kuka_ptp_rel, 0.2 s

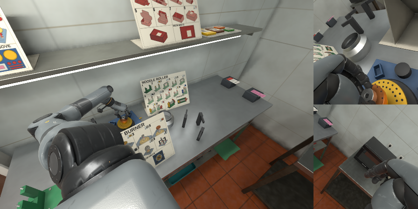R joints 45 99 -13 100 -85 83 -159, 510 -330 587, 0 0 -100, 100 0 0, 96, tips 17 -13 122, 29 106 123, 6 107 125, -18 107 121. L joints -37 57 30 76 105 -66 -79, 232 669 117, -1 1 -100, -89 45 1, 19, tips 17 -29 123, 25 -64 124, 6 -64 124, -13 -40 64. Torso joints 858. Base. Head 54 43. Camera 97 68 768, 43 60 -68, 81 -58 0

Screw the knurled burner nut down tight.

R: PTP_REL {A1 -0.49, A2 0.37, A3 0.25, A4 0.00, A5 0.35, A6 -0.31, A7 -0.16}
L: PTP_REL {A1 11.11, A2 4.17, A3 -5.99, A4 -12.24, A5 -0.19, A6 -15.83, A7 -20.89}
L: GRIP(4.0)
L: SET_index({index_x -0.2, index_y 1.6, index_z -0.6})
L: SET_middle({middle_x 0.0, middle_y 1.6, middle_z -0.5})
L: SET_ring({ring_x -0.1, ring_y 0.0, ring_z -2.3})
